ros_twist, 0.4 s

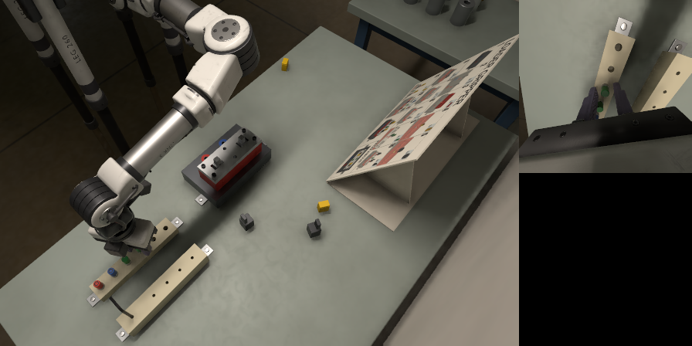R 636 -371 43, 0 1 -100, 87 50 1, 29. Base. Camera 1019 -389 823, -35 36 -87, 74 67 -2

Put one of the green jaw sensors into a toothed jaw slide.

twist: {linear: {x: 0.000, y: 0.000, z: 0.000}, angular: {x: 0.00, y: 0.00, z: 0.00}}
gripper: {position: 0.003}
cmd_vel: {linear: {x: 0.000, y: 0.000}, angular: {z: 0.000}}
